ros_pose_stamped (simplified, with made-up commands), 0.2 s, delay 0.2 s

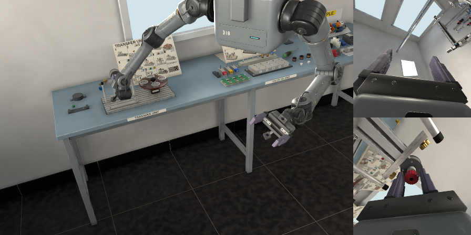R 149 -809 996, -50 -86 0, 72 -42 55, 39. L 423 290 1199, 96 -6 28, 18 90 -40, 94. Base. Camera 1270 688 1871, -61 -57 -55, -64 77 -9
right_pose: {position: {x: 0.1490, y: -0.8090, z: 0.9959}, orientation: {x: 0.688, y: 0.160, z: -0.487, w: 0.514}}
right_gripper: {position: 0.0393}
left_pose: {position: {x: 0.4227, y: 0.2898, z: 1.1989}, orientation: {x: -0.109, y: 0.591, z: -0.197, w: 0.774}}
left_gripper: {position: 0.0940}
base: {forward: 0.0000, left: 0.0000, turn_left: 0.000}

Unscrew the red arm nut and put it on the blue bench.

right_pose: {position: {x: 0.1488, y: -0.8077, z: 0.9953}, orientation: {x: 0.704, y: 0.059, z: -0.407, w: 0.579}}
left_pose: {position: {x: 0.4227, y: 0.2900, z: 1.1989}, orientation: {x: -0.109, y: 0.591, z: -0.197, w: 0.774}}
base: {forward: 0.0000, left: -0.0001, turn_left: 0.000}
